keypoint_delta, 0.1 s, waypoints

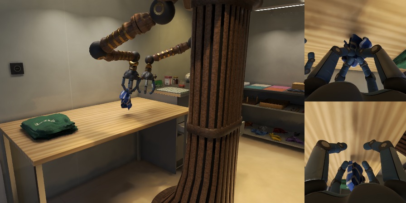R -62 341 1894, -13 98 -13, 3 -13 -99, 76, tips 0 -48 179, 48 0 179, 0 48 179, -48 0 179. L -186 305 1720, -19 98 12, 17 15 -97, 11, tips 0 15 173, 12 0 173, 0 -15 173, -14 1 173. Base. Camera 1319, 0 22 98, 100 0 0

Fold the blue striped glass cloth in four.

R497505501494501498495494490t500500500i500500500m500499500r500500500 L503505497505499506509504485t500480486i469500476m500531477r531499476 B500500500
